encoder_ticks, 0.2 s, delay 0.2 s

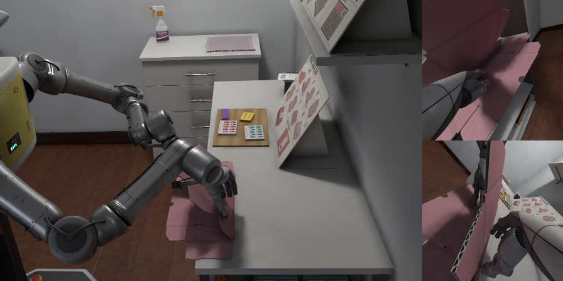R joints 50 30 -32 89 70 -74 -45, 728 -91 856, 26 3 -96, 7 100 5, 67, tips 12 9 134, 25 92 134, 6 93 135, -11 93 131. L joints 43 43 -59 117 35 -65 51, 593 65 790, -5 -10 -99, -87 49 0, 39, tips 30 -105 101, 29 -155 105, 5 -166 109, -19 -156 106. Torso joints 653. Base. Camera 786 -1175 1659, -7 87 -48, 100 5 -5
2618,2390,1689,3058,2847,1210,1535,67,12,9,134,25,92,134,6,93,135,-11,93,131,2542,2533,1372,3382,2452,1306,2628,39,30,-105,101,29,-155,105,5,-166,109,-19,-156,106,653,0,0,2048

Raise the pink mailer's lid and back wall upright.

2647,2347,1653,3013,2835,1187,1582,43,14,30,132,24,78,134,6,86,134,-11,90,131,2563,2527,1360,3357,2518,1283,2614,25,31,-105,101,29,-155,104,4,-139,131,-18,-152,111,652,0,0,2048
